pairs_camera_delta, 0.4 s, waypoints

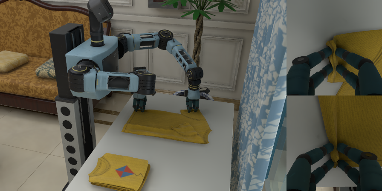R -18 75 1649, 0 88 47, -29 45 -84, 4, tips 18 -8 131, 19 12 131, -19 15 130, -19 -8 131. L 276 79 1643, 0 88 47, 9 47 -88, 4, tips 18 9 131, 19 -12 131, -19 -9 131, -19 11 130. Base. Camera 1623, 0 -88 -47

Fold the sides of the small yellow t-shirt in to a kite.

R: position x=+0 y=+3 z=+0 rotation rx=+0.1 ry=-0.1 rz=+0.0 grip=-4 thumb thumb_x=+0 thumb_y=+8 thumb_z=-1 index index_x=+0 index_y=-7 index_z=-1 middle middle_x=+0 middle_y=-1 middle_z=+0 ring ring_x=+0 ring_y=+9 ring_z=-2 | L: position x=+0 y=+2 z=+2 rotation rx=+0.3 ry=-0.1 rz=+0.1 grip=-4 thumb thumb_x=+0 thumb_y=-3 thumb_z=+1 index index_x=+0 index_y=+8 index_z=+0 middle middle_x=+0 middle_y=+7 middle_z=+0 ring ring_x=+0 ring_y=+2 ring_z=+1 | base forward=+0 left=+0 turn_left=+0.0
